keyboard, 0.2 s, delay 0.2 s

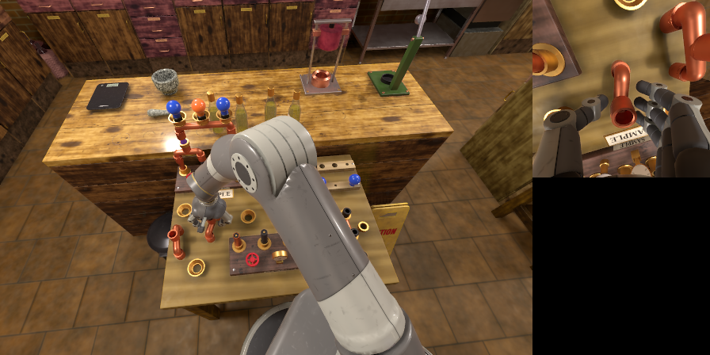R -207 855 392, -12 99 3, -97 -12 20, 44, tips 0 -35 176, 30 33 178, 0 33 178, -30 32 178. Base. Head 32 55. Camera 922, 0 82 57, 100 0 0

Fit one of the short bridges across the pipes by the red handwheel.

> x6 thumb 0 3 0 index 0 -4 0 middle 0 -5 0 ring 0 -4 0
